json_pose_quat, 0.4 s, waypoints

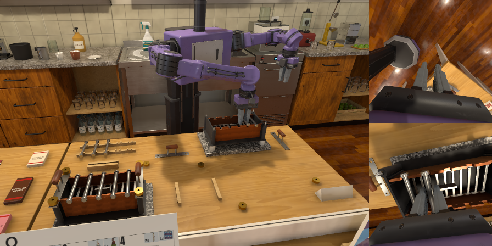R 463 -41 114, 0 0 -100, -38 -93 0, 19. L 371 331 213, 0 0 -100, 100 6 0, 18. Base. Camera 1112 -771 636, -73 47 -49, 54 84 0
{"right": {"position": [0.463, -0.041, 0.114], "rotation": [0.001, 0.981, -0.193, 0.002], "gripper": 0.019}, "left": {"position": [0.371, 0.331, 0.213], "rotation": [0.002, -0.684, -0.729, 0.000], "gripper": 0.018}, "base": [0.000, 0.000, 0.000]}

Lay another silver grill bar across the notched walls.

{"right": {"position": [0.456, -0.054, 0.138], "rotation": [0.002, 0.981, -0.193, 0.002], "gripper": 0.030}, "left": {"position": [0.370, 0.331, 0.213]}}
